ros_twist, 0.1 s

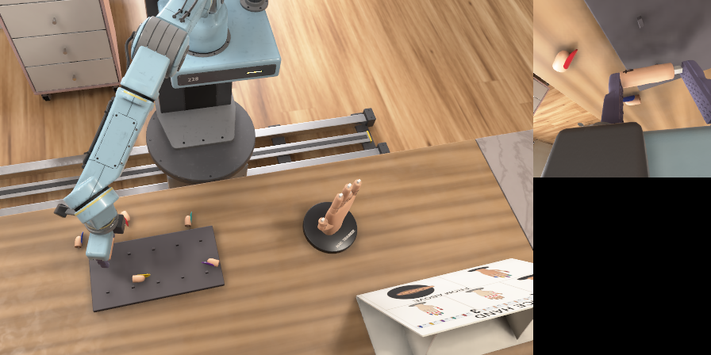R 651 -313 46, 0 1 -100, 97 -26 0, 58. Base. Camera 1141 -175 1129, -46 20 -87, 23 97 10

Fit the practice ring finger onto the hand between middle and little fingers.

twist: {linear: {x: -0.013, y: 0.021, z: 0.020}, angular: {x: 0.00, y: -0.01, z: -1.32}}
gripper: {position: 0.049}
cmd_vel: {linear: {x: 0.000, y: 0.000}, angular: {z: 0.00}}
